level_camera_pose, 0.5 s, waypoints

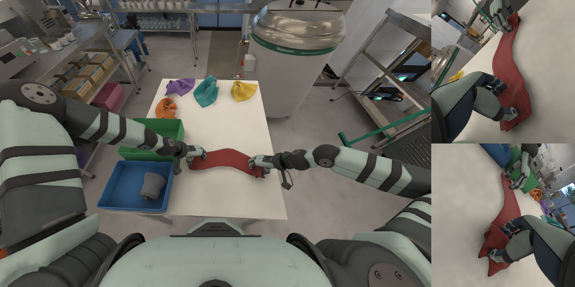R 187 598 258, -1 100 1, -87 -1 50, 40, tips 13 14 104, 17 66 105, 4 66 105, -11 63 102. L -85 595 303, 0 100 -1, -88 -1 -48, 46, tips 13 -10 104, 17 -69 105, 3 -69 105, -11 -69 102. Base. Head 0 56. Camera 1412, 0 83 56, 100 0 0
R547649314499600501413499550040t500500500i500500500m500500500r500500500 L479649326500600499412499452046t500500500i500500500m500500500r500500500 B500500500 E500500

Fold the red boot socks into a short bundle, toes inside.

R546650315500600500413500550027t500507500i500493500m500493501r500491500 Lt500500501i500501500
